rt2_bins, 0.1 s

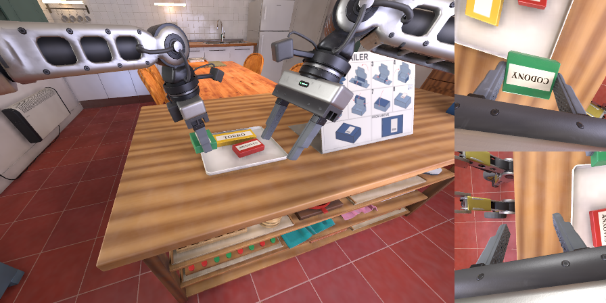R 350 -184 151, -9 40 -91, 97 23 0, 65. L 480 -45 99, 3 -21 -98, -99 -14 0, 68. Base. Head -14 38. Camera 124 -21 332, 76 -19 -61, -24 -97 0

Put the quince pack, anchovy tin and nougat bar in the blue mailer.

0 131 128 127 126 128 128 93 120 142 136 128 129 126 107 128 128 128 128 128
